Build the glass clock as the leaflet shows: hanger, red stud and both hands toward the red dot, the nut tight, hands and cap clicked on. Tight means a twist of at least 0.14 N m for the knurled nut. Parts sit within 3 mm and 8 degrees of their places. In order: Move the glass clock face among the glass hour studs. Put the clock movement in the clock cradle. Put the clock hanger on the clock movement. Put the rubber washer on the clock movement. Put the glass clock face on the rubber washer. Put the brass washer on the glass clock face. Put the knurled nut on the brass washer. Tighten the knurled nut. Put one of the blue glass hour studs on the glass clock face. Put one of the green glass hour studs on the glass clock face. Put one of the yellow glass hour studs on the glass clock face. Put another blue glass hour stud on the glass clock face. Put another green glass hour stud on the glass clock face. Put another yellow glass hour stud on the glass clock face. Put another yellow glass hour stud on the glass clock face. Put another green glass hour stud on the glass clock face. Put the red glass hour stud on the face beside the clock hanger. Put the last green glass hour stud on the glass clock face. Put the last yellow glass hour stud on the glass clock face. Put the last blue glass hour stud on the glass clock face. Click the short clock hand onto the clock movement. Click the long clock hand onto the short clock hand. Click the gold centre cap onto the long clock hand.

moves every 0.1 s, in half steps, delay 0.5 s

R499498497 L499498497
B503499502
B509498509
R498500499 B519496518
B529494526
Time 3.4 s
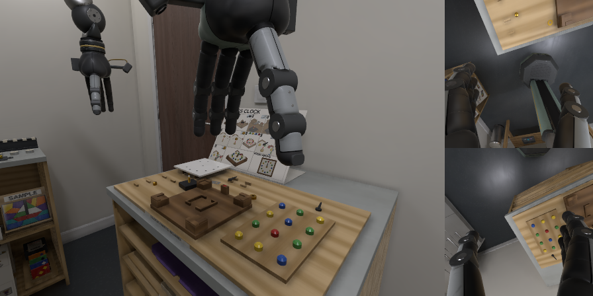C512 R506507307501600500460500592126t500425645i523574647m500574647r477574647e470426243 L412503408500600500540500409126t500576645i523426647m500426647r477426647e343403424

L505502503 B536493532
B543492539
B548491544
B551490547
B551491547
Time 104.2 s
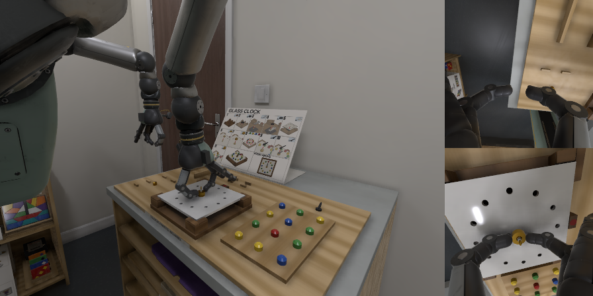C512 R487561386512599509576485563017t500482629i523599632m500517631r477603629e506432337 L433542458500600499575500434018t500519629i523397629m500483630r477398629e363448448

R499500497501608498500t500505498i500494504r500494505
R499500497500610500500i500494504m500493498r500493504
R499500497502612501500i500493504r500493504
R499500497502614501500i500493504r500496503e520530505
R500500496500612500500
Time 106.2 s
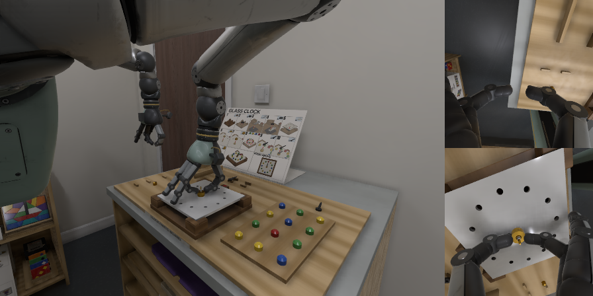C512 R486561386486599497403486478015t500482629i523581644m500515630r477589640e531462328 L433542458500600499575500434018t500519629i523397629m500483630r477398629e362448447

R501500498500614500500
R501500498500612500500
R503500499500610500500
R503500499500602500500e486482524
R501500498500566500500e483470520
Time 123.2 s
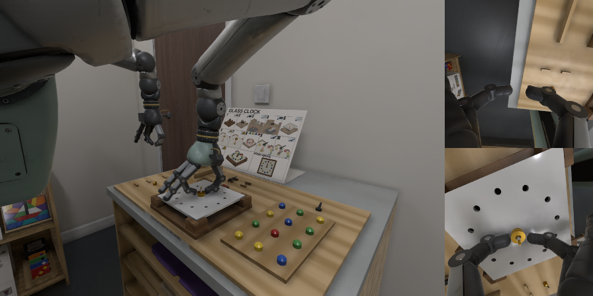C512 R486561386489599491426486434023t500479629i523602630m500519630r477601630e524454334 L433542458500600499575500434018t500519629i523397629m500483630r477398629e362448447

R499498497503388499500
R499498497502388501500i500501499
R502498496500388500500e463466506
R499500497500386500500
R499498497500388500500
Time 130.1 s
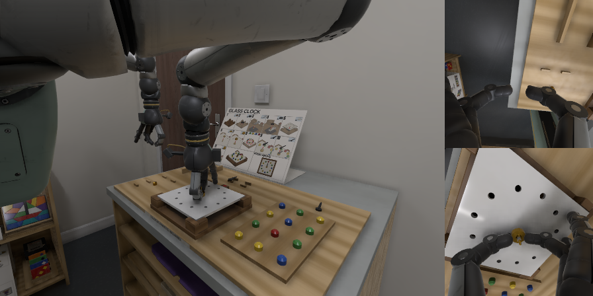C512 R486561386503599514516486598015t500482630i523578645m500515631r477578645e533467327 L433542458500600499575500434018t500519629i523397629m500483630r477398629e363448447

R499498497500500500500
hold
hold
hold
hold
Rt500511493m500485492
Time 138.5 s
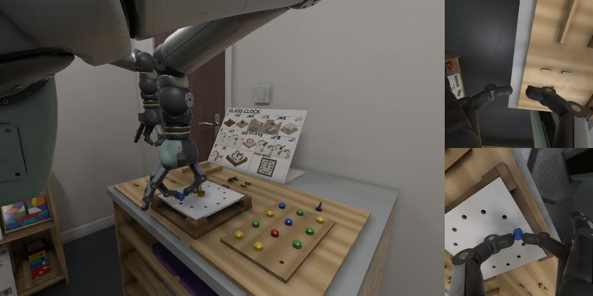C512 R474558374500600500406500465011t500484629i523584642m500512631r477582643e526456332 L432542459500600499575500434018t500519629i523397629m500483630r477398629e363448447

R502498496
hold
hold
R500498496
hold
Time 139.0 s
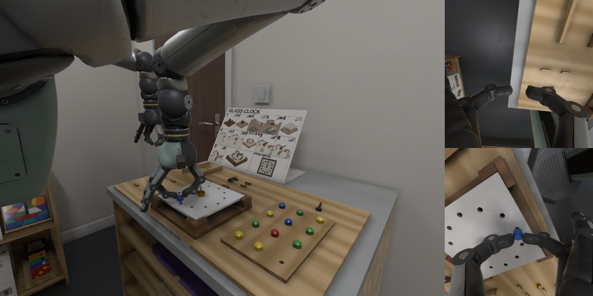C512 R474558374500600500406500465011t500484629i523584642m500512631r477582643e526456332 L433542458500600499575500434018t500519629i523397629m500483630r477398629e363448447

hold
R499502497
R501504498
R501508498
R501510498e498500504
R499510497e497502505
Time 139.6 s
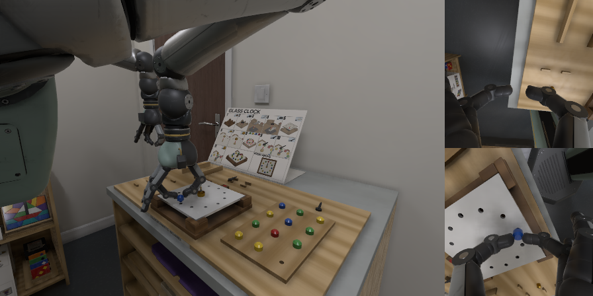C512 R474558374500600500406500465011t500484629i523584642m500512631r477582643e527456331 L433542458500600499575500434018t500519629i523397629m500483630r477398629e363448447

R499506497
hold
hold
Ri500499501
R499498497t500501499i500499500m500498499
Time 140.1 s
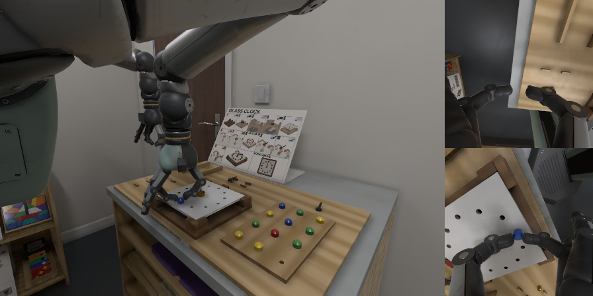C512 R474561374500600500406500465011t500484629i523584642m500512631r477582643e526456332 L433542458500600499575500434018t500519629i523397629m500483630r477398629e363448447

Rt500499500i500500499m500501500
R502494496i500501500
R511480492500498500500t500499500i500501500
R523468485500492500500t500497500i500508496m500504500r500509495
R556468470500480500500i500512492m500504500r500514492
R589476453500468500500t500498500i500512492r500513491
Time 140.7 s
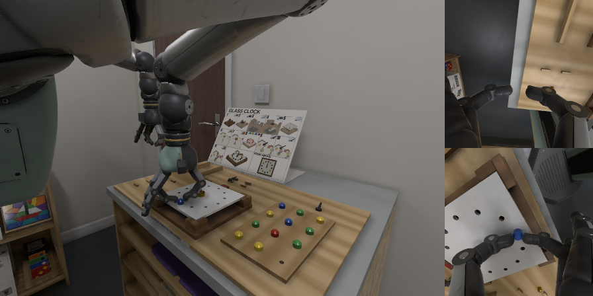C512 R474561374500600500406500465011t500484629i523582643m500512631r477582643e526457332 L433542458500600499575500434018t500519629i523397629m500483630r477398629e363448447

R607486444500462500500i500511492r500510492e543490387
R613492441500460500500i500508494r500508493e536496384
R612498442500460500500e528506391
R614502443500458500500i500502498r500504497e522512395
R609510443500460500500e514514406
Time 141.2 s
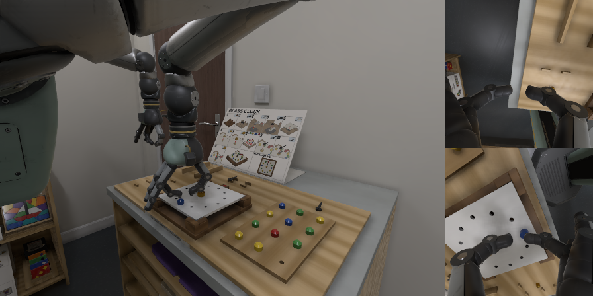C512 R483555370500600500411500455017t500481629i523592637m500516631r477592638e532453319 L432542459500600499575500434018t500519629i523397629m500483630r477398629e363448447

R609516443499460497500i500502498e511522416
R604526445499462497500i500503497e507526432
R594536451500466500500e505528446
R566540466501476498500
R531540482499486497500i500504497
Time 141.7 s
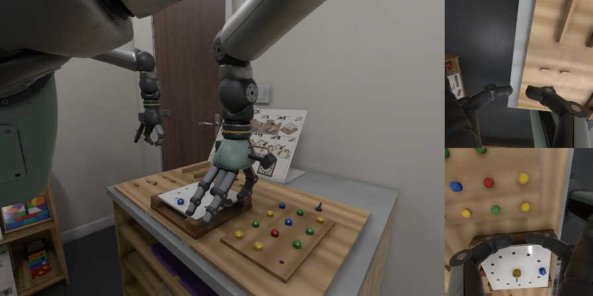C512 R514554355498600500433499425019t500481629i523601631m500517631r477602629e540455288 L433542458500600499575500434018t500519629i523397629m500483630r477398629e362448447

R510524494
Ri500502498
hold
hold
hold
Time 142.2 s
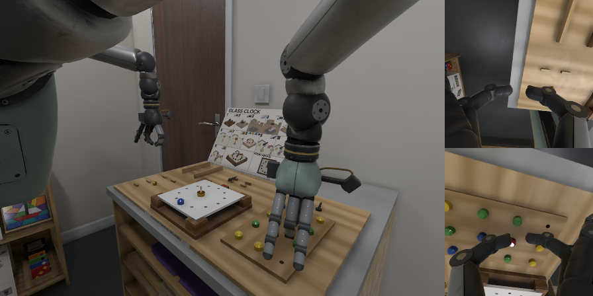C512 R537563343499600500457500410019t500481629i523600631m500517631r477602629e541462276 L433542458500600499575500434018t500519629i523397629m500483630r477398629e363448447

hold
R497498501
hold
hold
hold
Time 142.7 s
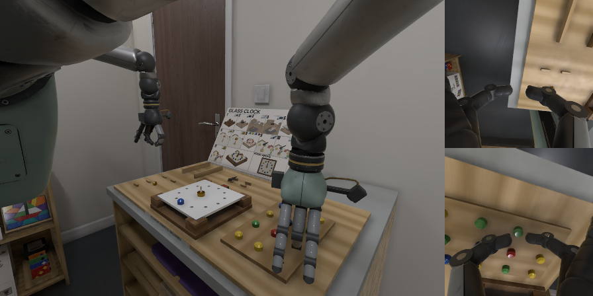C512 R538565343499600500459499409019t500481629i523603629m500517631r477602629e542462276 L433542458500600499575500434018t500519629i523397629m500483630r477398629e363448447

R498510499t500504500m500496500
R499518497t500505500m500495500
R499516497t500505500m500495500e505518503
R499508497t500504500m500495500e504514500
R498504499t500499500m500499500e503508504
Rt500501499i500497502m500496498r500498502e501502507
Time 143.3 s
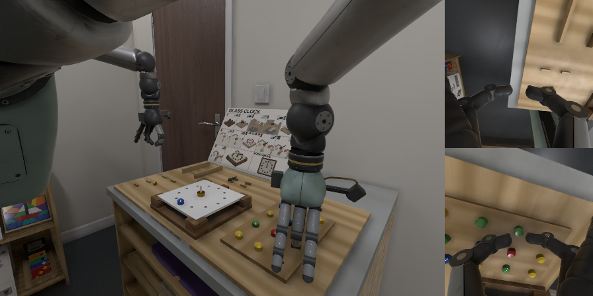C512 R538565343499600500459500409018t500481629i523603629m500517631r477602629e542462277 L433542458500600499575500434018t500519629i523397629m500483630r477398629e363448447

Rt500502498i500494505m500494497r500494505
R498502499i500494505m500495498
R498494499i500494505r500494505
R496482498i500494505r500494505
R487466504i500493505r500494505
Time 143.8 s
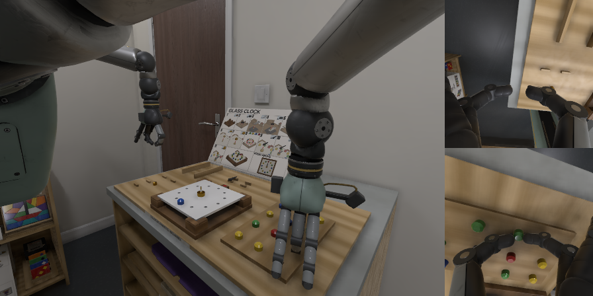C512 R538568343500600500459500409011t500484629i523603629m500513630r477602629e542465277 L433542458500600499575500434018t500519629i523397629m500483630r477398629e363448448

R470456511500502500500i500493504r500496503
R436456528500504500500
R404464543500504500500i500494503e495470563
R388474553500504500500i500494503e492470586
R383482555500504500500e489474597
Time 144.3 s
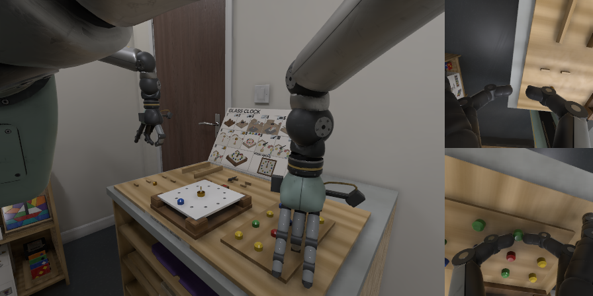C512 R537566343499600500459499409011t500484629i523594636m500513630r477594636e542463276 L433542458500600499575500434018t500519629i523397629m500483630r477398629e363448447

R380488556500506500500
R383492553500506500500
R387498550501504503500
R395502548501504503500e466496602
R422508535
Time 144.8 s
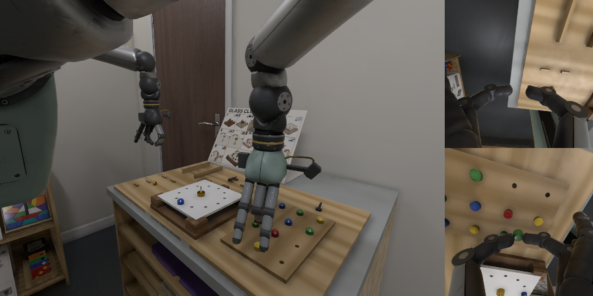C512 R512557355500600500455500411011t500484629i523583642m500513630r477592638e540456293 L433542458500600499575500434018t500519629i523397629m500483630r477398629e363448447

R452514520502502501500
R479510507502502501500
hold
hold
hold
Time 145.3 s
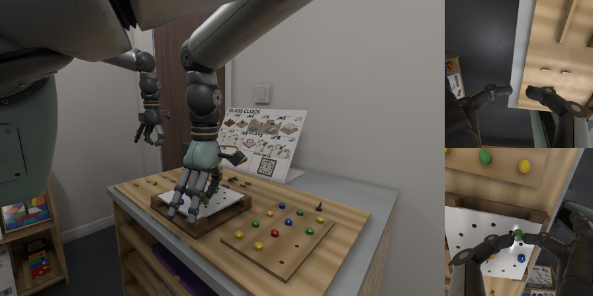C512 R486556368500600500451499413011t500484629i523582642m500513630r477592638e532454321 L433542458500600499575500434018t500519629i523397629m500483630r477398629e363448447

hold
hold
R502500496
hold
hold
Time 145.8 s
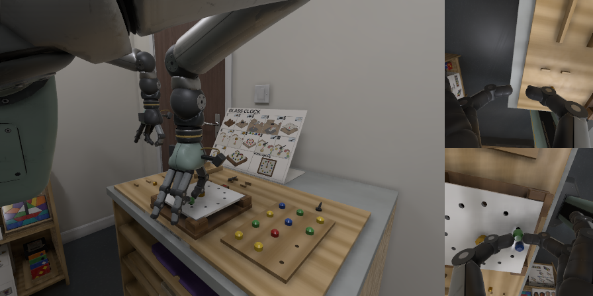C512 R481558369499600500451500413011t500484629i523582642m500513630r477592638e531455324 L433542458500600499575500434018t500519629i523397629m500483630r477398629e363448448

hold
hold
R499502497
R500506496
R500508496
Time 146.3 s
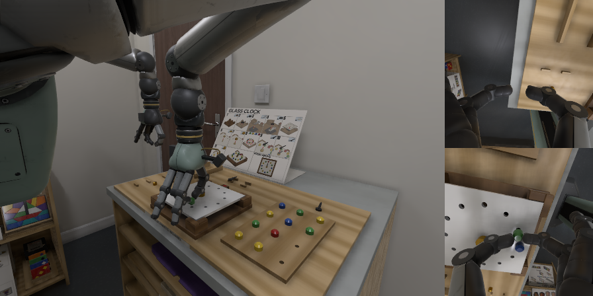C512 R482558369499600500451500413011t500484629i523582642m500513630r477592638e531455323 L433542458500600499575500434018t500519629i523397629m500483630r477398629e363448447

R499510497
R499510497
hold
hold
Rm500496499
R499496497t500501499m500498499
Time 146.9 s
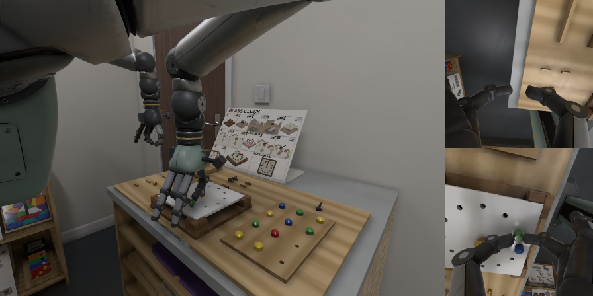C512 R482560369499600500451500413011t500484629i523582642m500513630r477592638e531456324 L433542458500600499575500434018t500519629i523397629m500483630r477398629e363448448

Rt500499500m500500499
R501496498m500501500
R505488494500496500500t500499500
R516478486500492500500t500498500i500505498m500504500r500503498
R540482469500478500500t500498500i500512493m500504500r500506495
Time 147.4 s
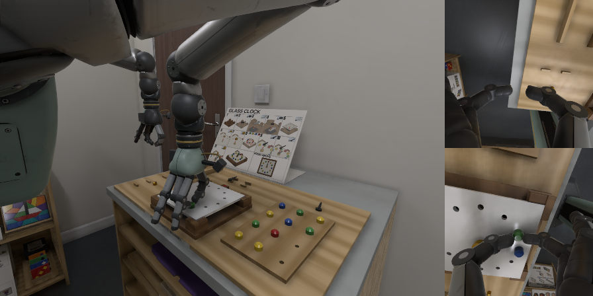C512 R482561369499600500451500413011t500484629i523582642m500513631r477592638e531457324 L433542458500600499575500434018t500519629i523397629m500483630r477398629e363448448

R562492453500466500500i500515491r500506495
R579500441500458500500i500512491e531498408
R583506439500456500500i500508493r500505496e525502405
R576516442500458500500i500504496e522512412
R568526449500462500500i500507494
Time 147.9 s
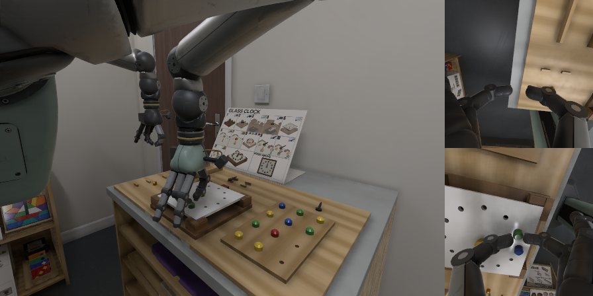C512 R484558368499600500455500411015t500482629i523585641m500515630r477593637e533455318 L432542459500600499575500434018t500519629i523397629m500483630r477398629e363448448

R546530467501474498500r500504497
R522530482499486497500i500504496r500504496
R505520494r500504496
hold
hold
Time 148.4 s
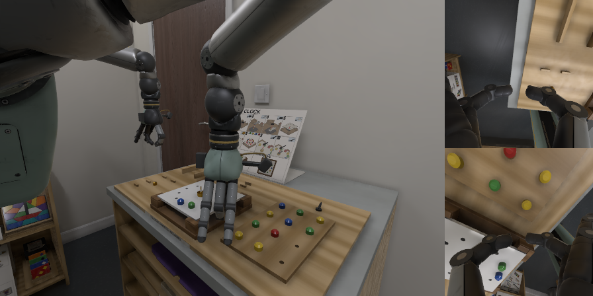C512 R505560353499600500492500400018t500481629i523597634m500517630r477597634e540457294 L433542458500600499575500434018t500519629i523397629m500483630r477398629e363448447

hold
R499498497
hold
R498504499t500503500m500497500
R498514499t500505500m500495500
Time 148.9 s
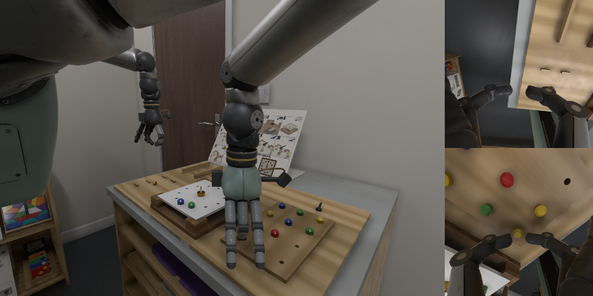C512 R510565350500600499501499400018t500481629i523602629m500517630r477602629e541460293 L433542458500600499575500434018t500519629i523397629m500483630r477398629e363448447

R496518498
R498512499t500504500m500495500
R499506497t500498500m500499500
Rt500500499i500499502m500497499r500498502
Rt500502498i500496504m500495497r500495504
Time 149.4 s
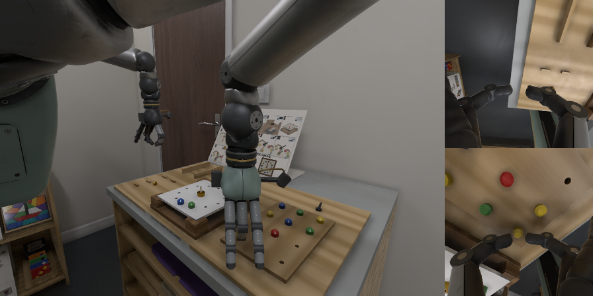C512 R509567350500600499501499400014t500483629i523602629m500515630r477603629e541461293 L433542458500600499575500434018t500519629i523397629m500483630r477398629e363448447

Ri500494505m500496498r500494505
R501496498i500494505r500494505
R501486498i500494505r500494505
R497472501500498500500i500494505m500495499r500493505
R490458506500496500500i500493505r500493504
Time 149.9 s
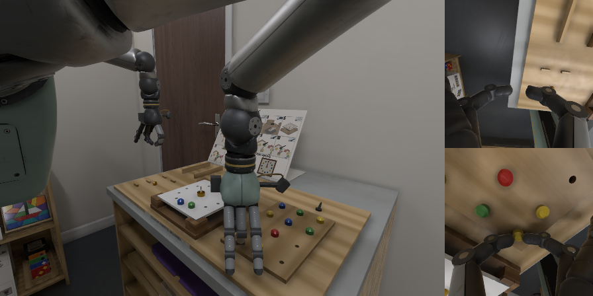C512 R509568350500600499501499400011t500484628i523600631m500513630r477600631e542462294 L433542458500600499575500434018t500519629i523397629m500483630r477398629e363448447

R473452522500484500500t500503499i500497502m500495498r500493504e486464527
R452452550500468500500r500493504e479462563
R437466567500456500500i500498501e473468589
R430482572500452500500t500504498m500495497r500495503e468478598
R440498561500460500500e469490588
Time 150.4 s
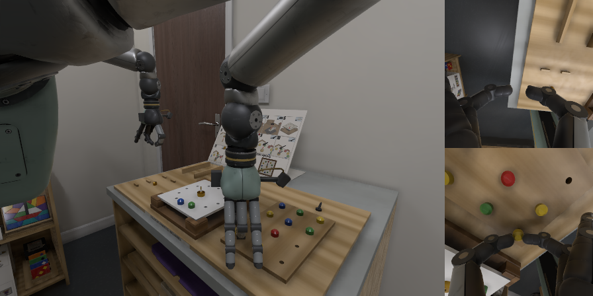C512 R509563351500600499502499400011t500484628i523592638m500513631r477591638e541459293 L433542458500600499575500434018t500519629i523397629m500483630r477398629e363448447

R459510537502474501500i500497502
R480512517502488501500
hold
hold
hold
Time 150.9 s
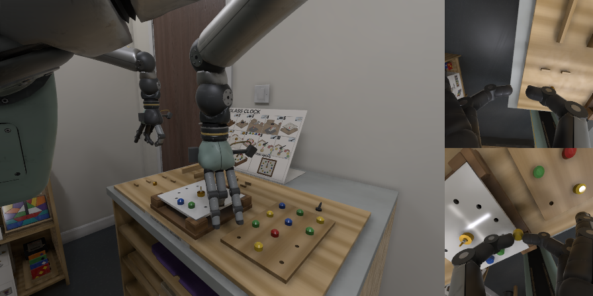C512 R493556367501600499538499407011t500484629i523588640m500512631r477583643e533451315 L433542459500600499575500434018t500519629i523397629m500483630r477398629e363448448

hold
R499502497
R497506496
R497510496
R499510497
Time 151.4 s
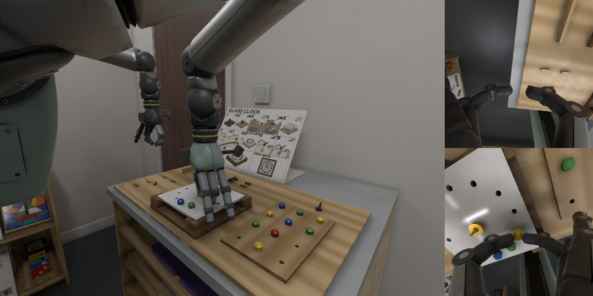C512 R491558369500600499543499410011t500484629i523586642m500513631r477582643e532452318 L433542458500600499575500434018t500519629i523397629m500483630r477398629e363448447

R499510497
R499506497
hold
hold
Rm500495498
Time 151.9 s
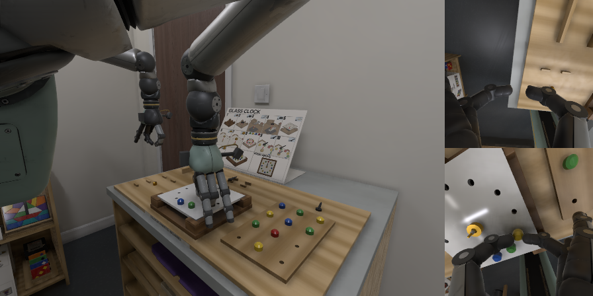C512 R490560369500600499543499409011t500484629i523586642m500513631r477582643e532453319 L433542458500600499575500434018t500519629i523397629m500483630r477398629e363448447

Rt500501499m500498499
Rt500499500m500501500
R499494497
R499480497t500499500
R506468496t500497500i500507496m500504500r500508495
R542480492500502500500i500510493r500513492
R581500487500506500500t500498500i500510493r500513491
R606510482500510500500i500508493r500511493
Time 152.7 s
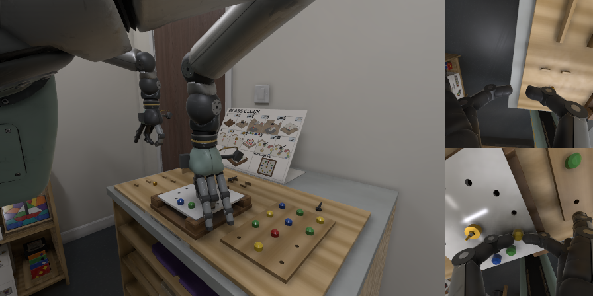C512 R490561369500600499543499409011t500484629i523586642m500513630r477582643e532454319 L433542458500600499575500434018t500519629i523397629m500483630r477398629e363448447

R615512480500514500500i500507494m500501500r500508494e523512437
R613512481500518500500r500506495e518514446
R613512481500520500500i500503498e515514454
R607516483500520500500r500503498
R596518483501520498500i500504496r500502498
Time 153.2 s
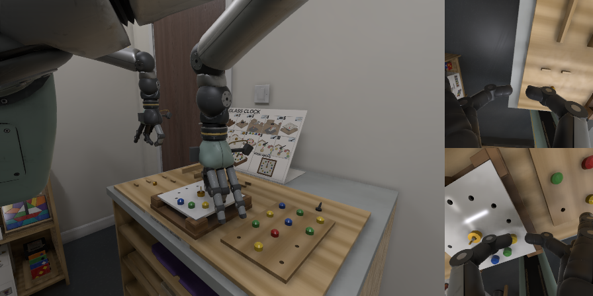C512 R502557368500600500540500408018t500481629i523596635m500517631r477594635e536454308 L432542458500600499575500434018t500519629i523397629m500483630r477398629e363448447

R566522489501514498500r500504496
R537524494501508498500i500503497
R513514496r500502498
R501502498
hold
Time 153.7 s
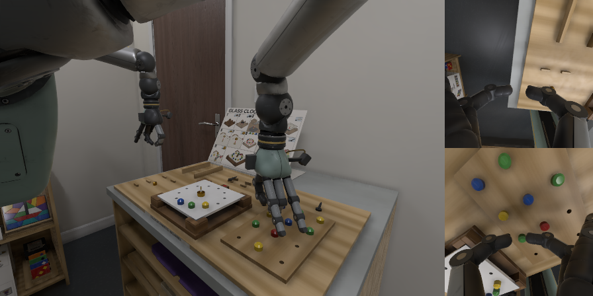C512 R532561364499600500524500403019t500481629i523599632m500517631r477600632e540458296 L433542458500600499575500434018t500519629i523397629m500483630r477398629e362448447

hold
hold
hold
R499510497500502500500t500503500m500497500
R499518497t500505500m500495500
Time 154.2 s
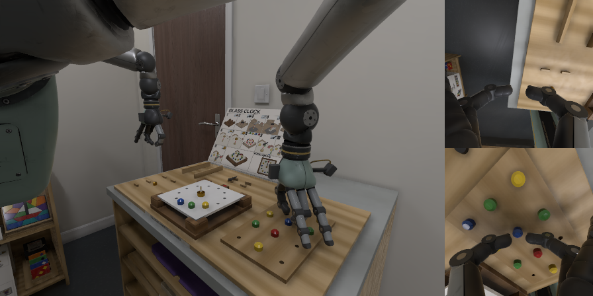C512 R540565363500600500519500402019t500481629i523602629m500517631r477602629e541460296 L433542458500600499575500434018t500519629i523397629m500483630r477398629e362448447

R499516497m500495500
R498508499t500504500m500495500
Rt500499500m500499500
R499502497t500500499i500498502m500496498r500498502
Rt500501499i500495505m500494497r500495504
Rt500502499i500494505r500494505
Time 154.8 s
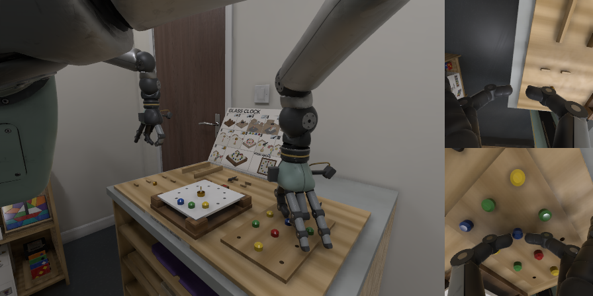C512 R540568363500600500518500402013t500484629i523602629m500514631r477602629e541462296 L433542458500600499575500434018t500519629i523397629m500483630r477398629e363448447

R498492499i500494505r500494505
R498482499i500494505r500494505
R491466500t500503499i500493505r500493505
R476456503500498500500r500493504
R442454513498496499500i500497502r500493504e488468519
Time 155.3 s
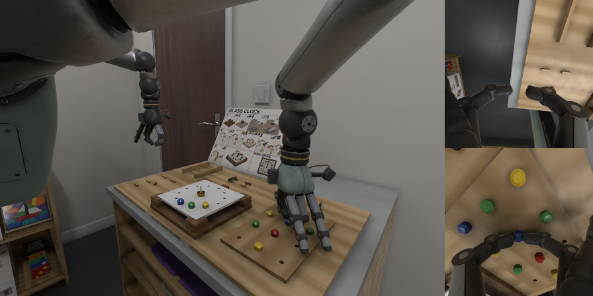C512 R540568363500600500518500402012t500484628i523600632m500513630r477599632e541462296 L433542458500600499575500434018t500519629i523397629m500483630r477398629e363448448

R408460523498494499500i500497502r500493504e485470539
R391472530500494500500i500496502e484480550
R384484531500492500500i500497502r500496503e483486561
R387494528500492500500e481492569
R395500525499494502500t500504498i500497501r500498501e479496568
